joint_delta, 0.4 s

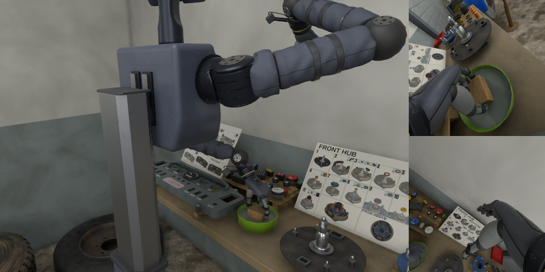R joints 110 47 -75 115 81 -97 66, 490 -165 1438, 0 0 -100, 100 0 0, 96, tips 15 -12 123, 21 106 124, 4 106 125, -13 107 122, -28 104 102. L joints 37 17 -82 86 57 -43 -29, 364 -79 903, 1 0 -100, 0 100 0, 42, tips 16 -9 125, 16 -87 126, 6 -45 63, -10 -43 56, -22 -42 51. Torso joints 933. Base. Camera -459 -682 1492, 65 71 -27, 73 -68 -3

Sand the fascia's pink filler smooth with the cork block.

L528534506587492456555485t503460491i503539492m500500500r500500500l500500500 B500500500
